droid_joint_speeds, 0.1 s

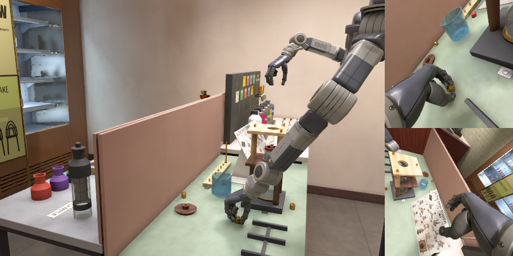R joints 87 78 -76 110 95 -72 -19, 418 -297 474, 0 0 -100, 76 65 0, 51, tips 16 13 125, 24 79 125, 7 80 125, -10 40 66, -22 39 59. L joints 53 48 -133 47 38 3 34, 463 268 15, 0 0 -100, -92 39 0, 17, tips 15 -31 124, 24 -63 125, 6 -63 125, -10 -40 66, -21 -39 59. Torso joints 760. Base. Camera 263 1254 559, 35 -91 -21, -93 -36 1

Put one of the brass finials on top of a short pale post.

[0.00, 0.00, 0.00, 0.00, 0.00, 0.00, 0.00, 0.47, 0.000, 0.000, 0.000, 0.000, 0.000, 0.000, 0.000, 0.000, 0.000, 0.000, 0.000, 0.000, 0.000, 0.000, 0.000, 0.00, 0.00, 0.00, 0.00, 0.00, 0.00, 0.00, 1.00, 0.005, -0.056, -0.014, -0.005, 0.023, -0.005, 0.000, 0.029, -0.013, 0.000, 0.000, -0.022, -0.001, 0.000, -0.013, 0.000, 0.000, 0.000, 0.00]
